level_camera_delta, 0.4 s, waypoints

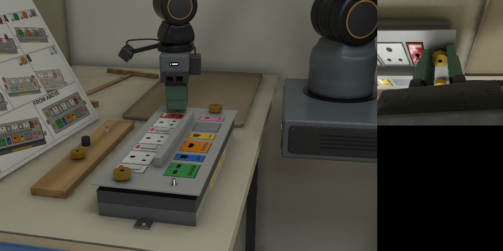R -26 308 962, 0 100 0, 5 0 100, 23. Base. Camera 381, 0 35 94, 100 1 0

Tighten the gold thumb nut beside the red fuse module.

R499500500500577500477 B500500500
